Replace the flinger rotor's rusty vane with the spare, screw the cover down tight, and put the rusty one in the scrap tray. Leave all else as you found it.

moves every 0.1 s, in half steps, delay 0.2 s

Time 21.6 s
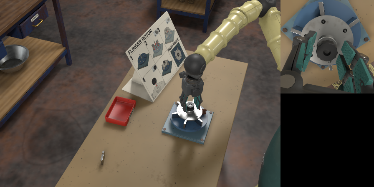C544 R546769509500600500600500504051e632691591

R499500498500606500500e512456472
R500500500500604500500
R500500500500604500500e512452465
R499498498502606499500e512452461
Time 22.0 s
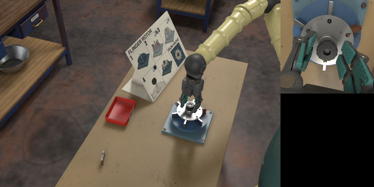C544 R546769509500600500572500431051e635682585

R499498498502606499500
R500500500500606500500e514446453
R502500499500606500500e515446450
R502500499500606500500e513444442
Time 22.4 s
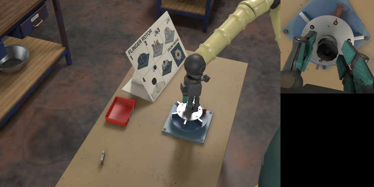C544 R546769509500600500501500400051e638671575

R499498498502606499500e514444435
R499498498502606499500
R502500499502604499500e510442421
R502498499501604502500
